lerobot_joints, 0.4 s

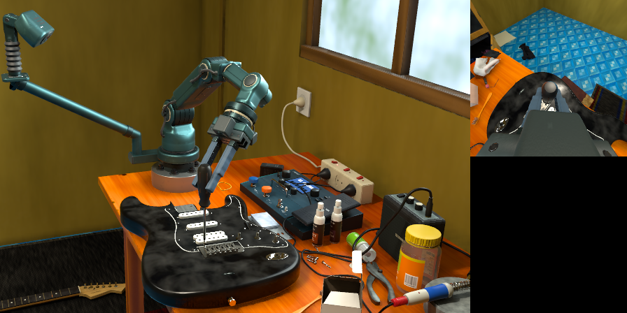R joints -11 45 59 -45 67 85, 457 -97 909, 35 -60 -72, -86 -51 0, 23. Camera 1474 -485 1359, -86 38 -34, 40 92 3
{"j1.pos": -10.8, "j2.pos": 44.8, "j3.pos": 58.6, "j4.pos": -45.4, "j5.pos": 66.9, "j6.pos": 85.4, "grip.pos": 29}

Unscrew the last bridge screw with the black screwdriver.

{"j1.pos": -8.0, "j2.pos": 33.5, "j3.pos": 81.6, "j4.pos": -49.6, "j5.pos": 47.6, "j6.pos": 83.0, "grip.pos": 0}
